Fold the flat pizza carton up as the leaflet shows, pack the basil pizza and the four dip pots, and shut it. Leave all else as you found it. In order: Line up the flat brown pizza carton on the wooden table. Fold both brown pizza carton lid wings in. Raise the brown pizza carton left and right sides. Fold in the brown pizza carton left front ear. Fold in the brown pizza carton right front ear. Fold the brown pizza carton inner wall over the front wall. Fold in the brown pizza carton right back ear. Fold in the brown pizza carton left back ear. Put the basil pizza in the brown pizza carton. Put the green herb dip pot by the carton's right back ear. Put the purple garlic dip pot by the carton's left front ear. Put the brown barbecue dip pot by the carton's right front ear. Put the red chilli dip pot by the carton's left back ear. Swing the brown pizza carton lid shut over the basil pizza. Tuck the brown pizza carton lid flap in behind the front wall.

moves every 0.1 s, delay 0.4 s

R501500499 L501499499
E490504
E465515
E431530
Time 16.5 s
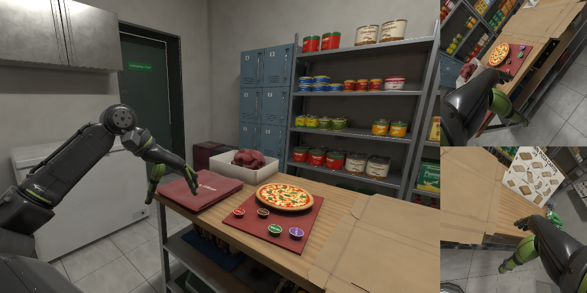C514 R604569282500600500590500544096t515488623i521606624m504606625r487607622l472604602e602550202 L467563368499600499410499456096t515512623i521394624m504394625r487393622l472396602e410559313 E564514

E400543
E382550
E382550
E401542
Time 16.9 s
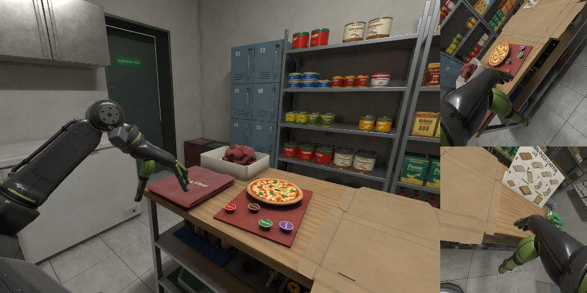C517 R596568294500600500584500554096t515488623i521606624m504606625r487607622l472604602e604549214 L451561363500600499416499446096t515512623i521394624m504394625r487393622l472396602e400558302 E558517

E434528
hold
hold
hold
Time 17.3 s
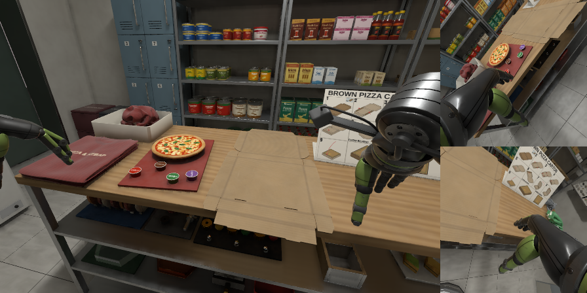C529 R554563332500600500549500587096t515488623i521606624m504606625r487607622l472604602e598544265 L392557325500600499451499413096t515512623i521394624m504394625r487393622l472396602e376553248 E530529

hold
hold
hold
R501499500
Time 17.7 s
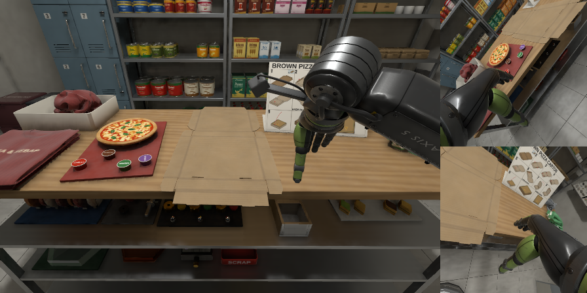C532 R541562338500600500538500592096t515488623i521606624m504606625r487607622l472604602e592542277 L381555312500600499462499408096t515512623i521394624m504394625r487393622l472396602e374552233 E523531

R501497500 L501497500
R501493500e499493501 L501492500e500493500
R501487500e499487501 L501486500e500487500
R501482500e499481500 L501481500e500482500
R501478500e498479500 L501477500e500480502
R501476500e498478501 L501475500e500479503
R501476500e498478501 L501476500e500479502
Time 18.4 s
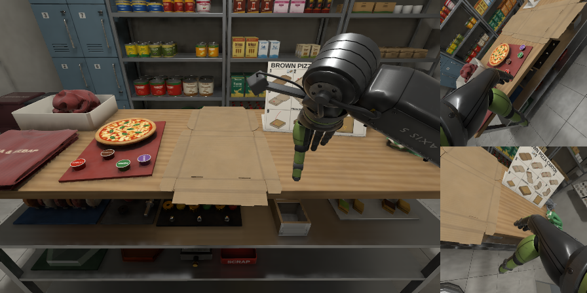C532 R541562338500600500538500592096t515488623i521606624m504606625r487607622l472604602e592542277 L381555312500600499462499408096t515512623i521394624m504394625r487393622l472396602e374551233 E523531

R501478500e499479501 L501478500e500480500
R501479500e499479501 L501479500e500479500
R501477499e499477500 L502477500e500478500
R501481499e499480500 L502479499e500480500
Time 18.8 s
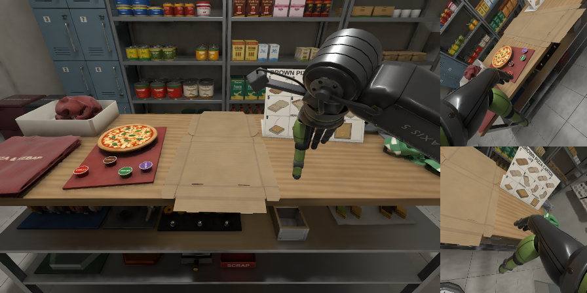C532 R541560338500600501538500592096t515488623i521606624m504606625r487607622l472604602e592540277 L381553312500600499462499408096t515512623i521394624m504394625r487393622l472396602e374550234 E523531

R501482500e499482501 L501481499e500483500
R501480500e499480501 L501480500e500481500
R501478500e499478501 L501478500e500479500
R501479500e499478500 L501477500e500478500
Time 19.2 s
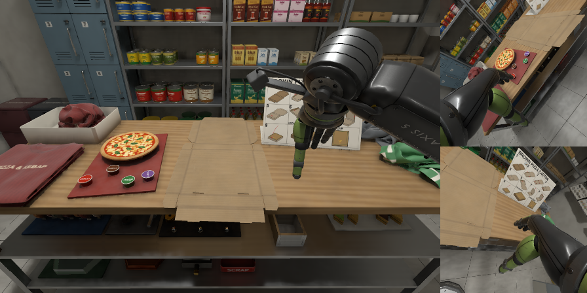C532 R541559338500600501538499592096t515488623i521606624m504606625r487607622l472604602e592540276 L381553312500600499462499408096t515512623i521394624m504394625r487393622l472396602e374549234 E523531

R501480499e499480500 L501479500e500480500
R502482499e499482501 L501481499e500482500
R501480499e499481501 L501480499e500481500
R501478500e499479501 L501478499e500480501
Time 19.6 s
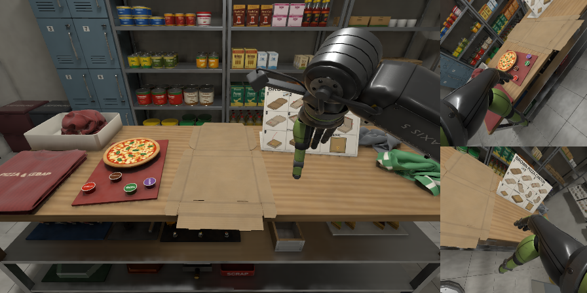C532 R541560338500600500538500592096t515488623i521606624m504606625r487607622l472604602e592540277 L381554312500600499462499408096t515512623i521394624m504394625r487393622l472396602e374550234 E523531

R501478500e499478501 L501478500e500479501
R501478500e499477501 L501477500e500478500
R501479499e500478501 L501478499e500478499
R501483499e500482501 L501483499e500481498
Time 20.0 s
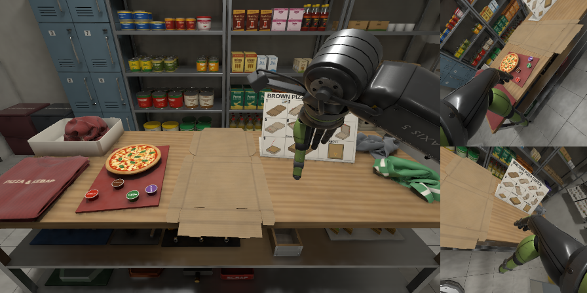C532 R541560338500600500538500592096t515488623i521606624m504606625r487607622l472604602e592540277 L381554312500600499462499408096t515512623i521394624m504394625r487393622l472396602e374550234 E523531

R501489499e500488501 L501489499e501487499
R501495499 L501494499
hold
hold
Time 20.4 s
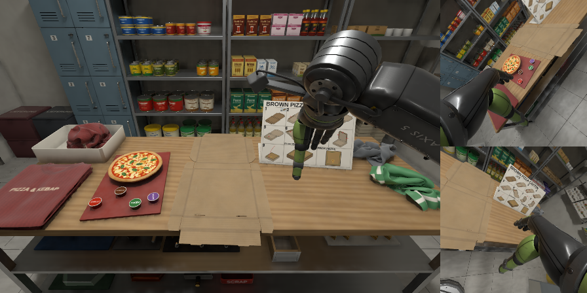C532 R541561338500600500538500592096t515488623i521606624m504606625r487607622l472604602e592541277 L381555312500600499462499408096t515512623i521394624m504394625r487393622l472396602e374551233 E523531

hold
hold
hold
R500499499500500501500
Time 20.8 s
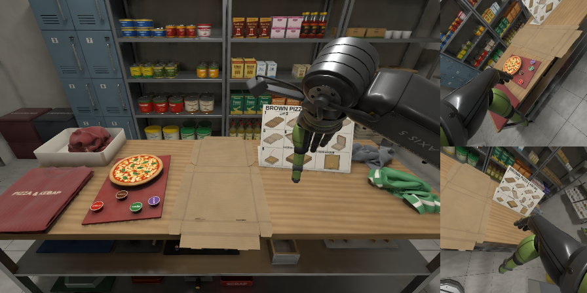C532 R541562338500600500538500592096t515488623i521606624m504606625r487607622l472604602e592543276 L381555312500600499462499408096t515512623i521394624m504394625r487393622l472396602e374552233 E523531

R499501498499499503500
R496504497498499506500
R492507496497499510500e504507499
R489509494497498514500e506508498
R487510492495498517500e508511497
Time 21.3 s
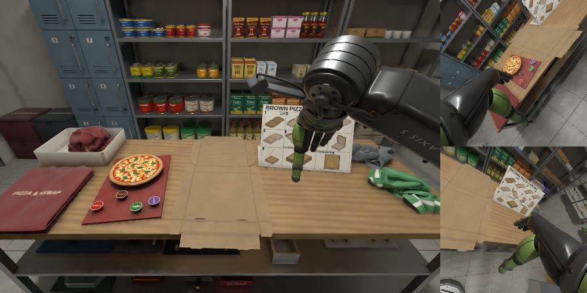C532 R540562337498600500538501592096t515488623i521606624m504606625r487607622l472604602e593543276 L381555312500600499462499408096t515512623i521394624m504394625r487393622l472396602e374552233 E523531

R483509489494498521500e510516496
R480508486493498525500e510519496
R479505484491499528500e512522494
R479500482489500531500e513523492
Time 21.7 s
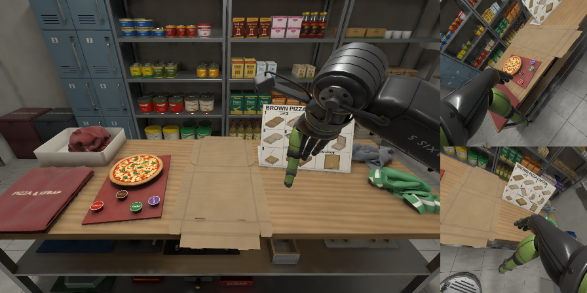C532 R535566335480598494534513593096t515488623i521606624m504606625r487607622l472604602e595547276 L381555312500600499462499408096t515512623i521394624m504394625r487393622l472396602e374552233 E523531

R478495480488501534500e514525490
R480488478485502537500e513528489
R484480477483503540500e514529486
R491472478481505542500e516529482
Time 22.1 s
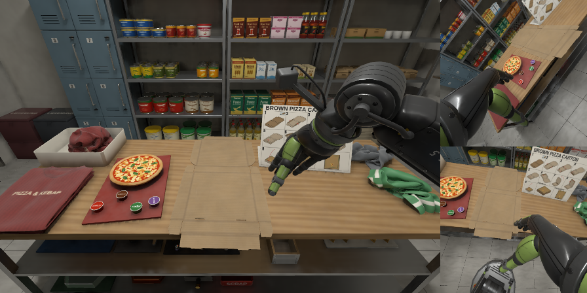C532 R524568328443580482523537590096t515488623i521606624m504606625r487607622l472604602e601556273 L381556312500600499462499408096t515512623i521394624m504394625r487393622l472396602e374552233 E523531

R498466479478506543500e516530479
R507460482474506545500e514532477
R518456487472507545500e513531475
R530456492470507546500e513530471
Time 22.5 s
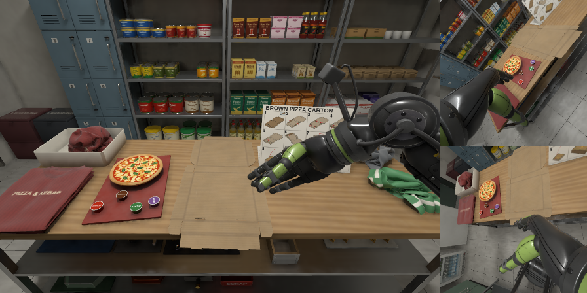C532 R515558319409531472497563577096t515488623i521606624m504606625r487607622l472604602e607568266 L381555312500600499462499408096t515512623i521394624m504394625r487393622l472396602e374552233 E523531

R541457497467507547500e512529469
R552462502465506547500e511527466
R560471506464505546500e510525465
R567480510462504546500e509523462
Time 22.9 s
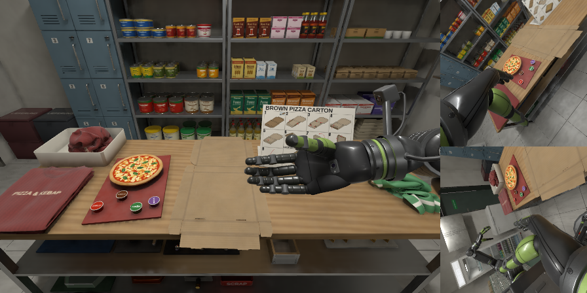C532 R522538314410459484457575550096t515488623i521606624m504606625r487607622l472604602e613581255 L381555312500600499462499408096t515512623i521394624m504394625r487393622l472396602e374552233 E523531

R570493513462503545500e507520462
R570504514462503545500e506516461
R568517513461502544500e505513461
R564529511461501543500e505510460 L501499500
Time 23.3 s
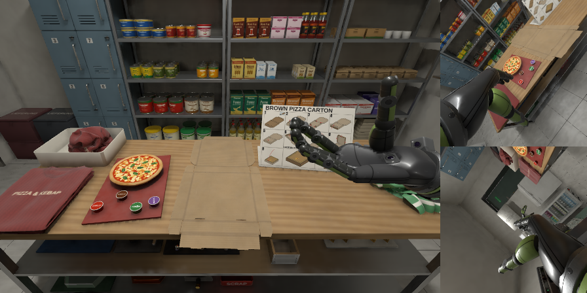C532 R548523318457414527415549520096t515488623i521606624m504606625r487607622l472604602e618591240 L381555312500600499462499408096t515512623i521394624m504394625r487393622l472396602e374552233 E523531

R557538508462501542500e504506462
R548545504463501540500
R538550498464500538500
R529553493465500536500e502496466
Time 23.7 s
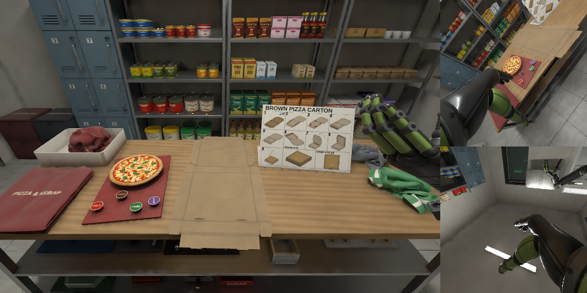C532 R578530326510434574401495510096t515488623i521606624m504606625r487607622l472604602e621596223 L381555312500600499462499408096t515512623i521394624m504394625r487393622l472396602e374552233 E523531

R520553488466501533500e502494470
R511551484468500530500e501493473
R504547481469500528500
R497543478470500526500e503486478
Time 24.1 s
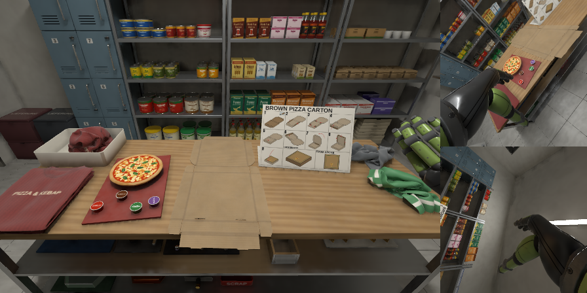C532 R596554326532495595417451525096t515488623i521606624m504606625r487607622l472604602e623595208 L381555313500600499462499408096t515512623i521394624m504394625r487393622l472396602e374552233 E523531

R492541475472500523500e502487480
R489536473474500520500e501487484
R488532473475500518500e502486485
R486527473476500516500e502487489
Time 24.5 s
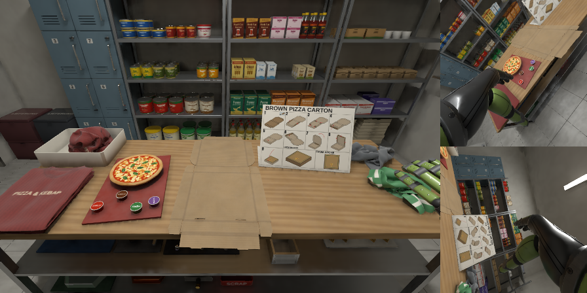C532 R597577318522550584441438552096t515488623i521606624m504606625r487607622l472604602e624590197 L381555313500600499462499408096t515512623i521394624m504394625r487393622l472396602e374552233 E523531

R486523474479499514500e501487492
R487519476481499512500e502487491
R489515479484499509500e501490494
R490511482487500507500e501492496
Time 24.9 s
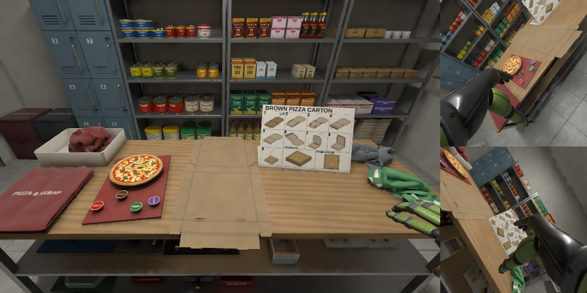C532 R591592305504580559457448574096t515488623i521606624m504606625r487607622l472604602e624585190 L381555313500600499462499408096t515512623i521394624m504394625r487393622l472396602e374552234 E523531

R492509486489500506500e501494497
R495506490492500504500e501496498
R498503495496499502500
R500501498
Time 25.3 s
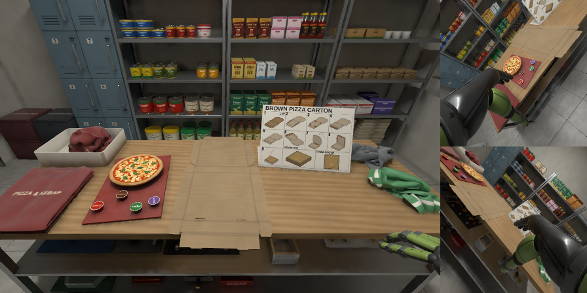C532 R585599295491592539463461584096t515488623i521606624m504606625r487607622l472604602e625580187 L381555313500600499462499408096t515512623i521394624m504394625r487393622l472396602e374552234 E523531

hold
hold
hold
hold
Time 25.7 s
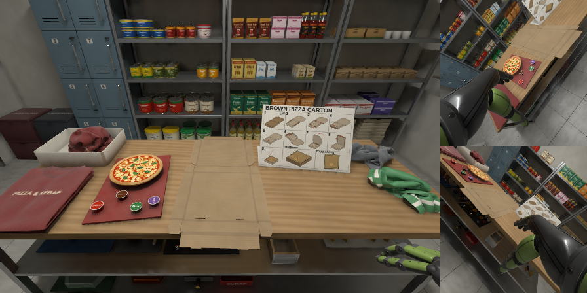C532 R583601292487594532464466587096t515488623i521606624m504606625r487607622l472604602e625579187 L381555313500600499462499408096t515512623i521394624m504394625r487393622l472396602e374552234 E523531

R501500501
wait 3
L502499502
R501500501 L505498505500501502500
L509498511500502504500
L513498517500503505500e499489510
L518499523500505507500e499486514
L524500528501506508500e498488521
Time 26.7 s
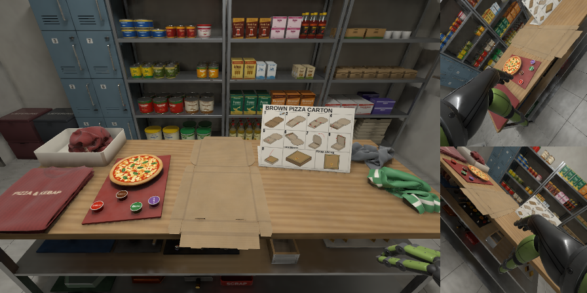C532 R583601292487594532464466587096t515488623i521606624m504606625r487607622l472604602e625579187 L381555313500600499462499408096t515512623i521394624m504394625r487393622l472396602e374551234 E523531

L530502532501507508500e498488527
L536506535501509508500e499487530
L542511537502511508500e501487533
L547515536503512508500e502492537
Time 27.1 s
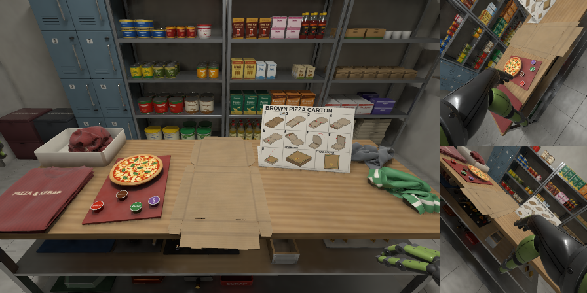C532 R583601292487594532464466587096t515488623i521606624m504606625r487607622l472604602e625579187 L387555321491600499456495410096t515512623i521394624m504394625r487393622l472396602e373546241 E523531

R501499500 L552521533503514506500e503497539
L557526530503515504500e504501540
L561531525503516501500e505505539
L563534518502516498500e506511538
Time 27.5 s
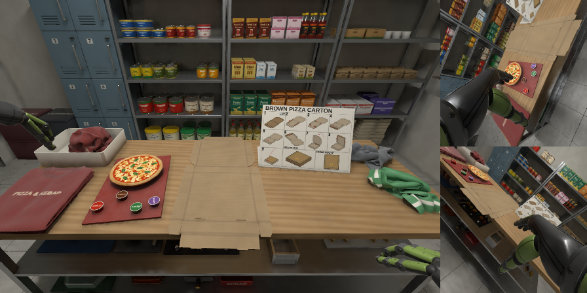C532 R583602292487594532464466587096t515488623i521606624m504606625r487607622l472604602e625579187 L402558336479598504445491417096t515512623i521394624m504394625r487393622l472396602e373541256 E523531

L564537511502516496500e507515536
L563537503502516493500e507520531
L561535496501515491500e507525527
L557533490501513489500e507529523
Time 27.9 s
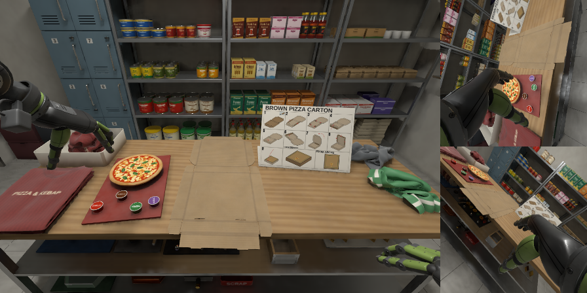C532 R583601292487594532464466587096t515488623i521606624m504606625r487607622l472604602e625579186 L426570348476596512428491431096t515512623i521394624m504394625r487393622l472396602e375544273 E523531

L553530486500511487500e507531518
Re500500500 L547525483500510487500e506531512
L541521480499508487500e506530508
L534517480499506487500e505528503
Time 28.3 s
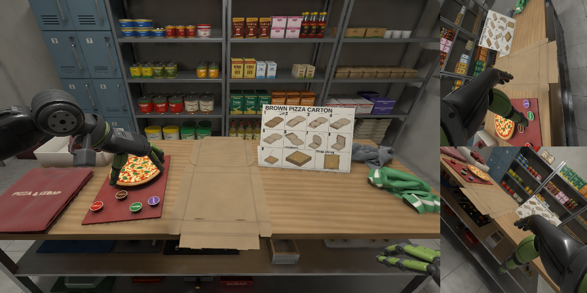C532 R583601292487594532464466587096t515488623i521606624m504606625r487607622l472604602e625579186 L453586349489598517414499449096t515512623i521394624m504394625r487393622l472396602e379555286 E523531

L529512481499504487500e503527499
L523509482498503488500e503525497
L518505485499502490500e503521496
L514504488499502492500e502517496
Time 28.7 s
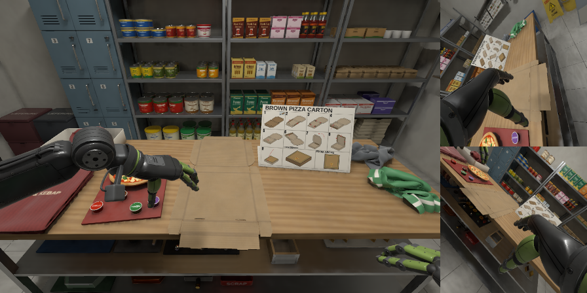C532 R583602292487594532464466587096t515488623i521606624m504606625r487607622l472604602e625579186 L473597341510598517410516460096t515512623i521394624m504394625r487393622l472396602e381568290 E523531

L510503491499501493500e501513495
L506501493e501509497
L503500496500500498500
hold
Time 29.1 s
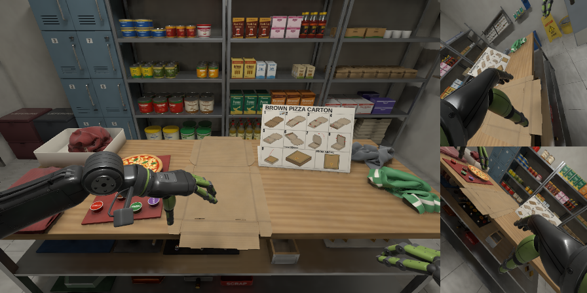C532 R583601292487594532464466587096t515488623i521606624m504606625r487607622l472604602e625579186 L483601335526595514412530464096t515512623i521394624m504394625r487393622l472396602e382577288 E523531

hold
hold
hold
hold
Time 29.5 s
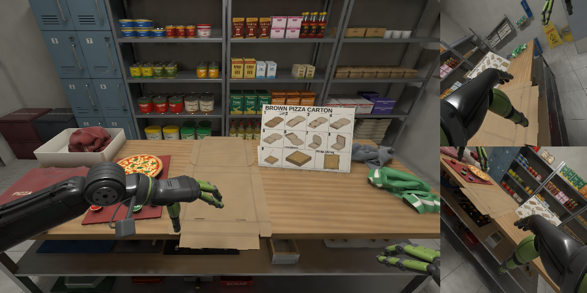C532 R583601292487594532464466587096t515488623i521606624m504606625r487607622l472604602e625579186 L486602332531594513413534464096t515512623i521394624m504394625r487393622l472396602e382580287 E523531

L499498499
hold
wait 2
B501500502
B508502510
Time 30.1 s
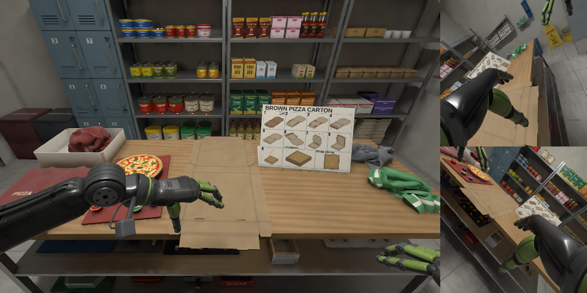C532 R583601292487594532464466587096t515488623i521606624m504606625r487607622l472604602e625579186 L485601332531594513413534464096t515512623i521394624m504394625r487393622l472396602e382580287 E523531

B520504523
B533507538
B543509550
B551511559
B556513564
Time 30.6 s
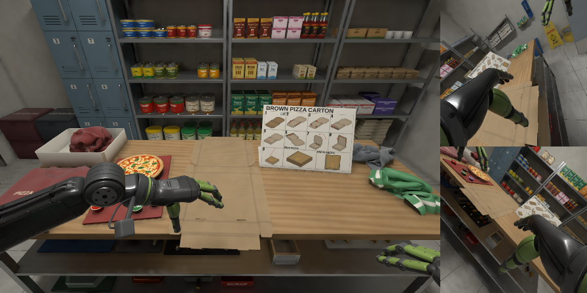C531 R583601292487594532464465586096t515488623i521606624m504606625r487607622l472604602e626579191 L485601333531594514413534464096t515512623i521394624m504394625r487393622l472396602e382580289 E523531

B556514566
B554513564
B548511558
B541509548
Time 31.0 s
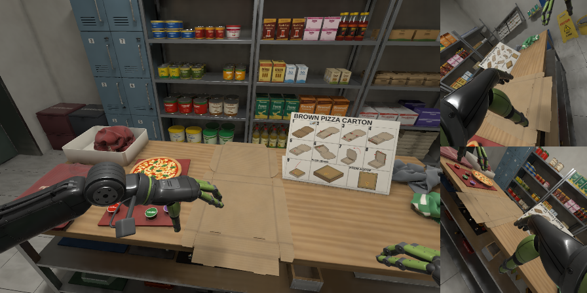C532 R583602292487594532464465587096t515488623i521606624m504606625r487607622l472604602e626579193 L485601333531594513413534464096t515512623i521394624m504394625r487393622l472396602e381580288 E523531

B531507536
L499498496 B519504522
hold
hold
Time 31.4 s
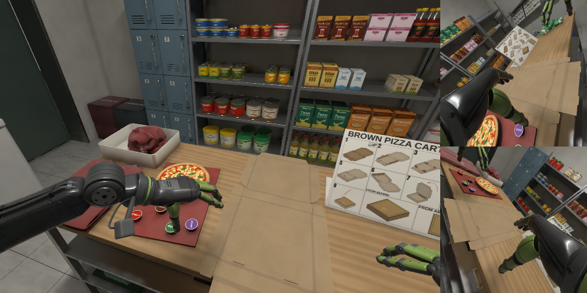C532 R583602291487594531464466587096t515488623i521606624m504606625r487607622l472604602e625579189 L485601332531594513413534464096t515512623i521394624m504394625r487393622l472396602e381579286 E523531

hold
hold
hold
hold
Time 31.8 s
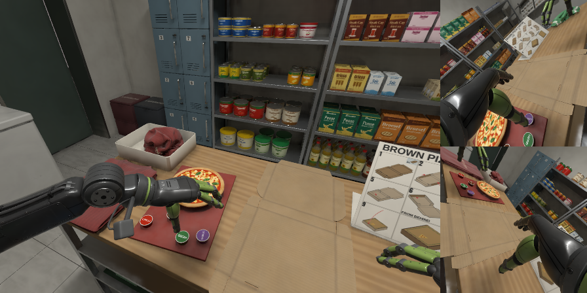C532 R583601291487594532464466587096t515488623i521606624m504606625r487607622l472604602e624579184 L485601331532594513413534464096t515512623i521394624m504394625r487393622l472396602e382579285 E523531

hold
hold
hold
E496504
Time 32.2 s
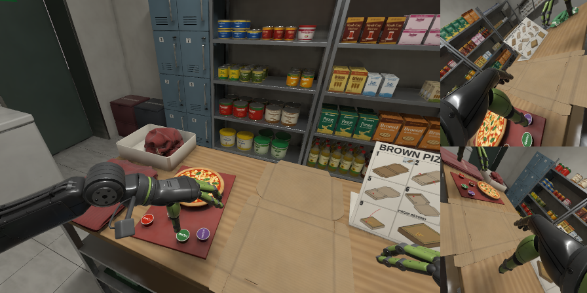C532 R583601292487594532464466587096t515488623i521606624m504606625r487607622l472604602e624579187 L485601332531594513413534464096t515512623i521394624m504394625r487393622l472396602e382580287 E523531

E477518
E449539
E424557
E417562
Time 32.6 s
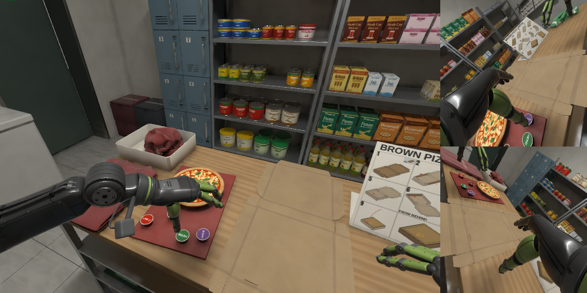C532 R583601292487594532464466587096t515488623i521606624m504606625r487607622l472604602e625579187 L485601332531594513413534464096t515512623i521394624m504394625r487393622l472396602e382580287 E523531

E433550
hold
hold
hold
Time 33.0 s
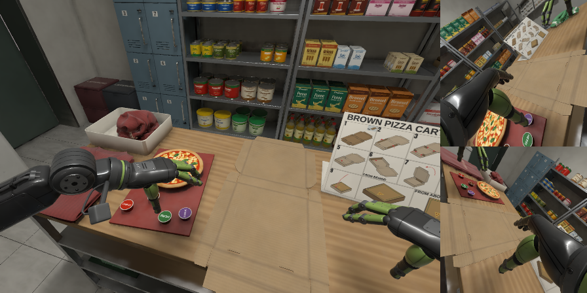C541 R568598309481594528446466577096t515488623i521606624m504606625r487607622l472604602e630576215 L463598328528594520423534447096t515512623i521394624m504394625r487393622l472396602e372576262 E511541

hold
hold
hold
hold
